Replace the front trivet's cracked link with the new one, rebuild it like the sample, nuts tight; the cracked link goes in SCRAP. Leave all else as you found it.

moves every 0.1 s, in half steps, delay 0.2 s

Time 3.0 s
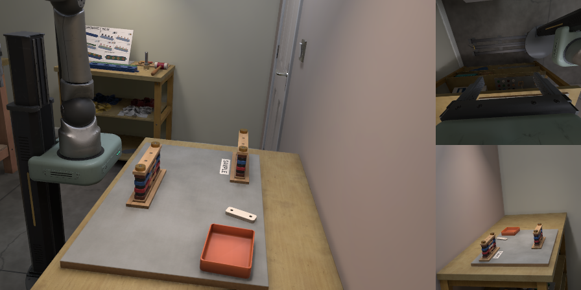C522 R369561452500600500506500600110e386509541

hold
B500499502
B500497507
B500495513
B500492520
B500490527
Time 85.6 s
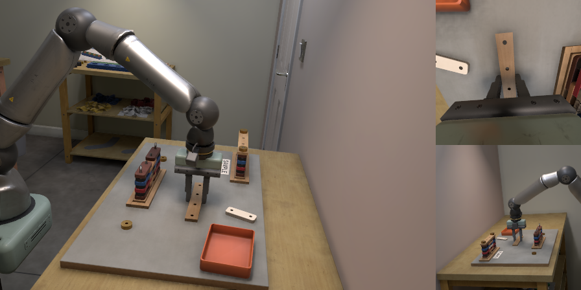C522 R495622452500600500400500507029e417525478

hold
hold
hold
R500488500
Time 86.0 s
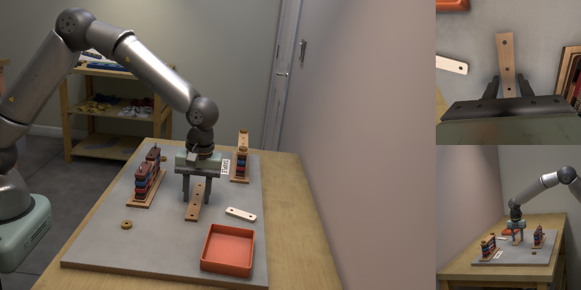C522 R495622452500600500400500507041e417525478

R500468500
R490448508
R475432522
R458430534
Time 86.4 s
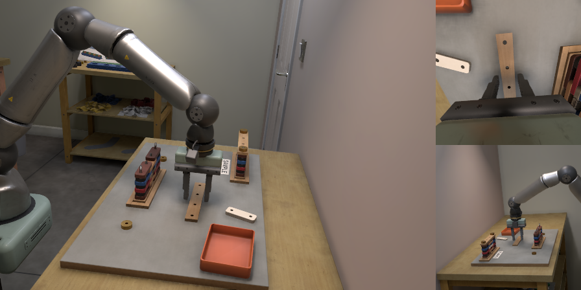C522 R494617452500600500400500507041e413523477

R444440545
R434452554
R431460556
R428468557502500501497
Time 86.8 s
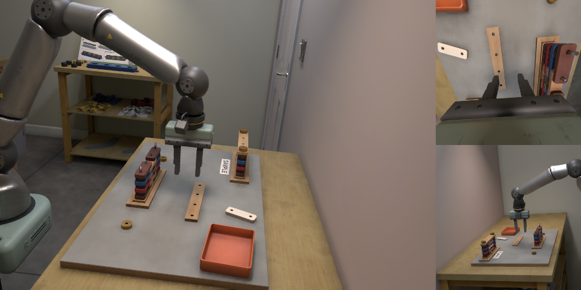C522 R484603460500600500400500507041e397515475

R427474559502500501497
R437482553
R452490542499500502500
R471496524
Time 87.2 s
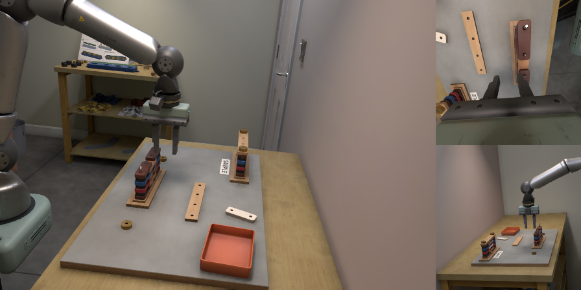C522 R468596473501600500400501507038e380509467

R487500509
hold
hold
R502516501
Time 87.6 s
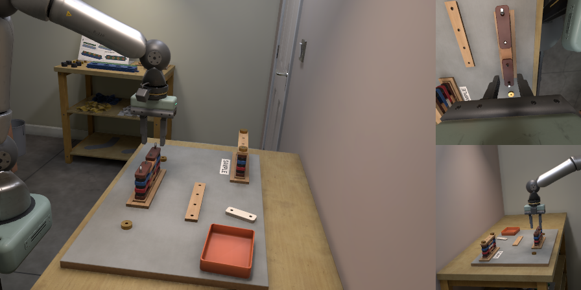C522 R463595477500600500400500507038e377509465

R502532501
R500536500
R501530498
R500518500
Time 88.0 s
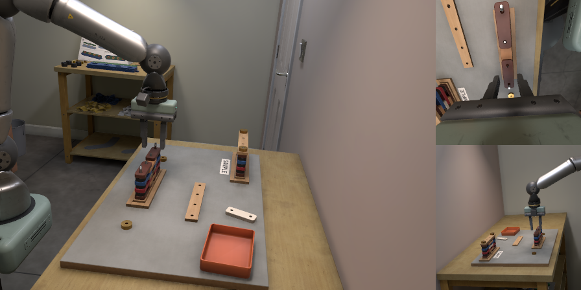C522 R463600478500600500400500507038e379509467

R500506500
hold
R500500500500500500485
hold
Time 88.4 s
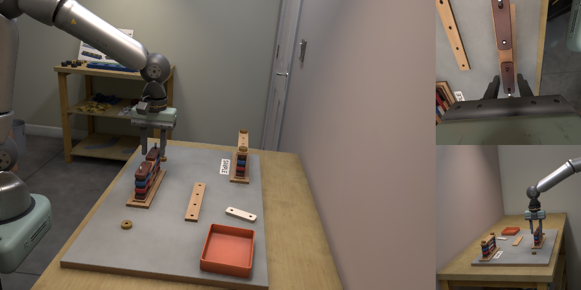C522 R463603478500600500400500507038e380509468

hold
hold
R500496500
R500484500
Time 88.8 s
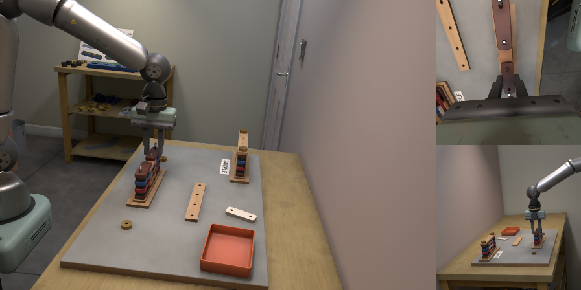C522 R463603478500600500400500507025e380509468

R500470500
R500464500
R500466500
R500480500
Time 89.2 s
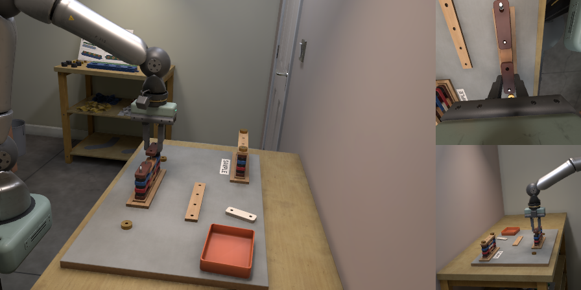C522 R463598478500600500400500507025e378509466

R500494500
hold
hold
R510490502
R524484506
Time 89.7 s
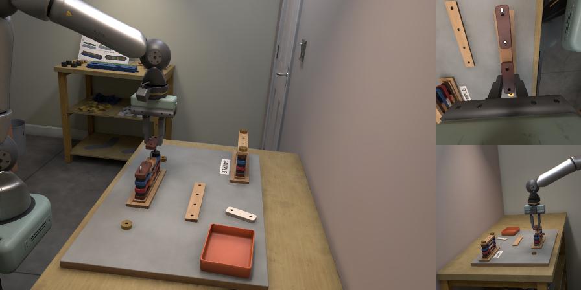C522 R463595478500600500400500507025e378509465

R550502516
R575524523
R586540528e582534575
R582548526e581540568
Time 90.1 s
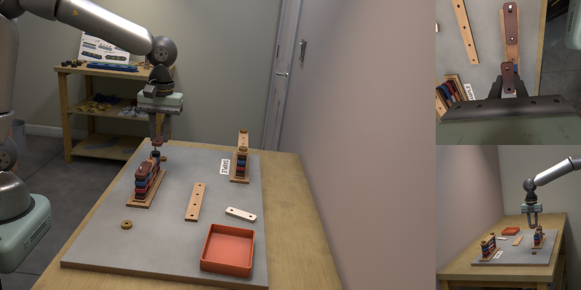C522 R471595480500600500400500507025e387511474

R577558524
R568568520
R548576515
R530576511
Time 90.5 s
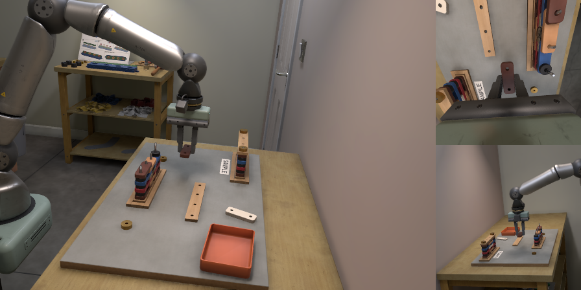C522 R489606486499600500400499507025e405521487

R515558505
R504536502
R498516499
hold
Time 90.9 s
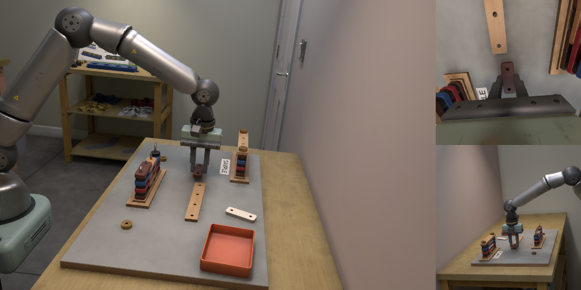C522 R495621488499600500400499507025e412526490

hold
R500500500500500500512
hold
hold
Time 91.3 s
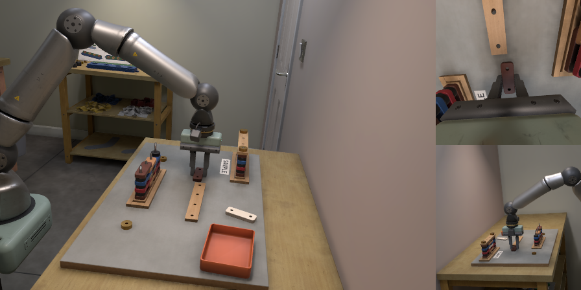C522 R494622488500600500400500507028e412526490

hold
R500488500
R500464500
R490440489
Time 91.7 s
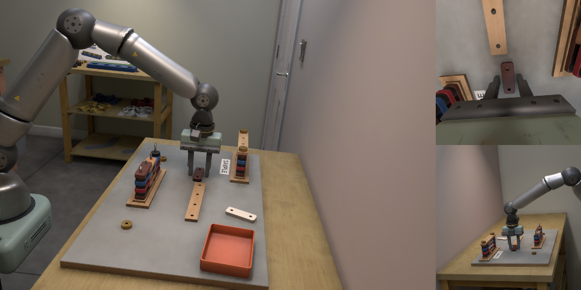C522 R494621488500600500400500507037e412526490

R472426470
R453428453
R438442439
R431456429
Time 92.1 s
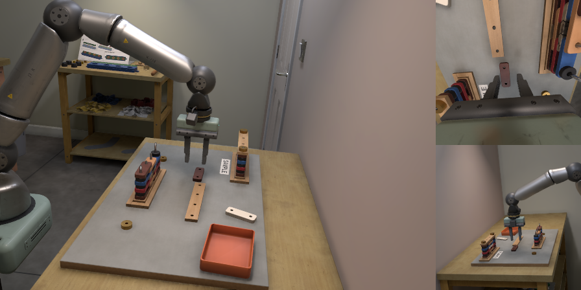C522 R489606482500600500400500507037e403519484

R426466425
R426472425
R425476422
R435484431
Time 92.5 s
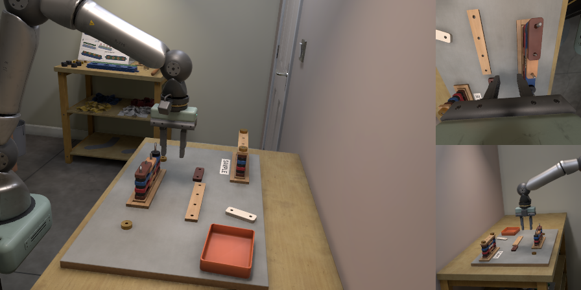C522 R473598465500600500400500507037e387511470

R450494446
R468498468
R486500487
hold
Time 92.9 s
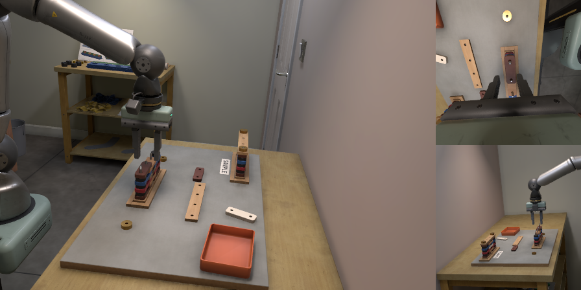C522 R461595453500600500400500507037e376508460

hold
hold
R500516500
R500532500
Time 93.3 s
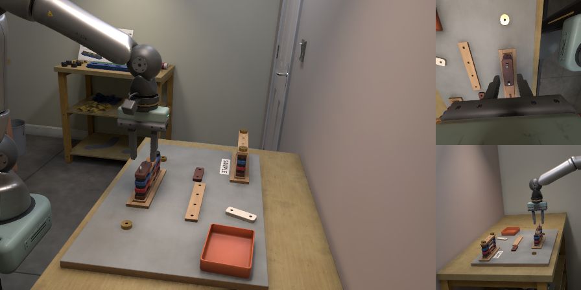C522 R461596453500600500400500507037e375508460

R500536500
R500530500
R500518500
hold
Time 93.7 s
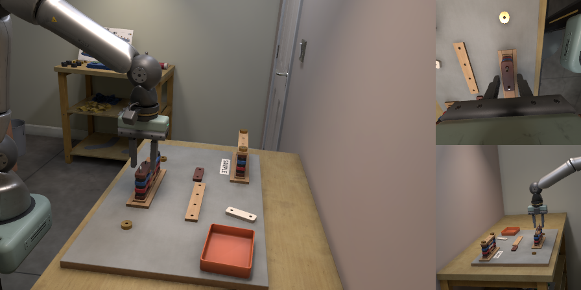C522 R461603453500600500400500507037e378509462

hold
R500498500500500500485
hold
R500500500
hold
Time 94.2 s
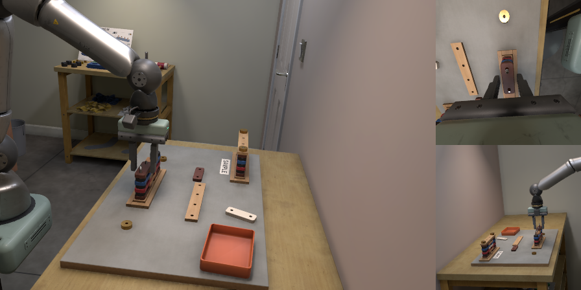C522 R461603453500600500400500507025e378509462

R500498500
R500484500
R500470500
R500464500
R500468500
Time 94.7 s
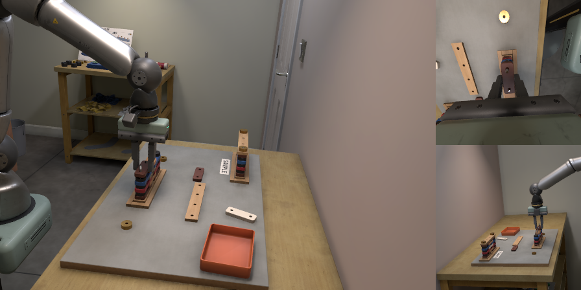C522 R461601453500600500400500507025e377508461

R500480500
hold
hold
R500500500
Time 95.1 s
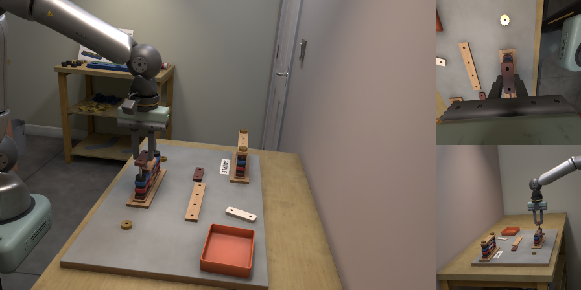C522 R461595453500600500400500507025e375508460

R503498499
R516490498
R534486498
R559508496
R577536495
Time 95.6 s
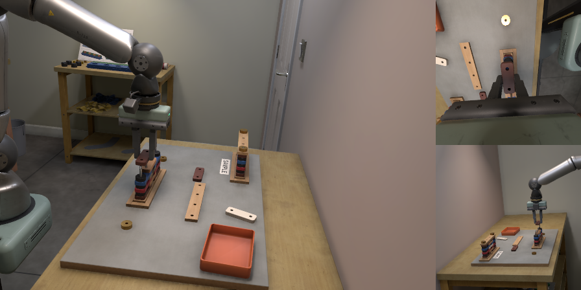C522 R463594452500600500400500507025e379509462

R572566495
R554584496
R534590498e564530533
R516588498
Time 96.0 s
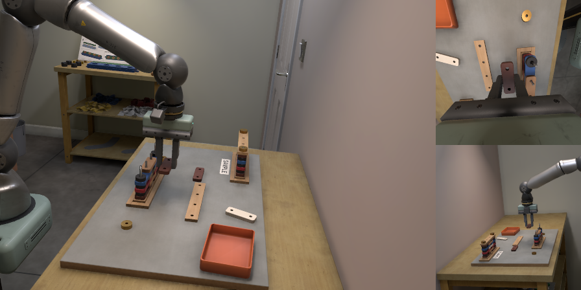C522 R478604452499600500400499507025e398515473

R504566500
R502540501
R499516502
R500504500
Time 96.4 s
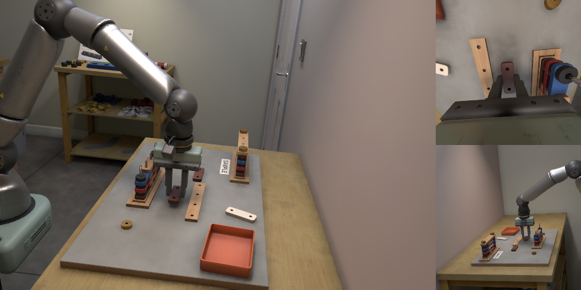C522 R482620451499600500400499507025e407519477

hold
hold
R500502500501500498512
hold
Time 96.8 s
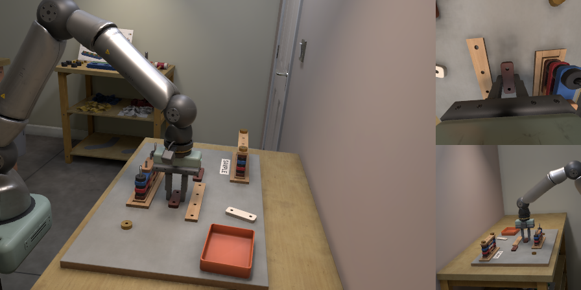C522 R482621452500600500400500507025e407519477

R500500500500500500500
hold
R500488500
R500468500
R500442500
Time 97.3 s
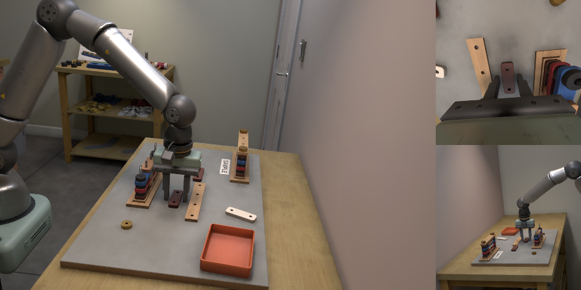C522 R482621452500600500400500507037e406519477

R500416500
R488406497
R466412493
R442434487
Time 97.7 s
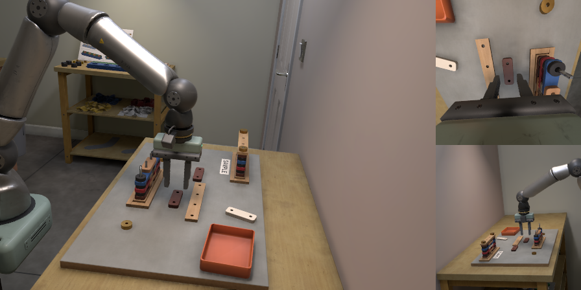C522 R482607452500600500400500507037e398515473

R419462481
R419486481500500500503
R439504485
R466510493
